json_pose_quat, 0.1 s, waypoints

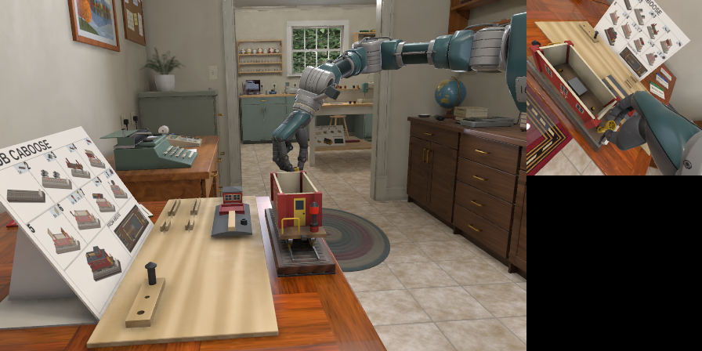R 575 -265 145, -13 4 -99, 99 8 -13, 13, tips 14 31 124, 25 59 126, 6 59 125, -10 43 56, -22 42 51. Base. Camera 936 652 358, -28 -93 -23, -95 30 -3
{"arm": {"position": [0.575, -0.265, 0.145], "rotation": [0.064, -0.678, -0.732, 0.029], "gripper": 0.013, "thumb": [0.014, 0.031, 0.124], "index": [0.025, 0.059, 0.126], "middle": [0.006, 0.059, 0.125], "ring": [-0.010, 0.043, 0.056], "little": [-0.022, 0.042, 0.051]}, "base": [0.000, 0.000, 0.000]}

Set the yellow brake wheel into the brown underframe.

{"arm": {"position": [0.576, -0.264, 0.142], "gripper": 0.000, "thumb": [0.018, 0.046, 0.119], "index": [0.022, 0.048, 0.122], "middle": [0.006, 0.054, 0.123], "ring": [-0.010, 0.042, 0.057]}, "base": [0.001, 0.000, 0.000]}
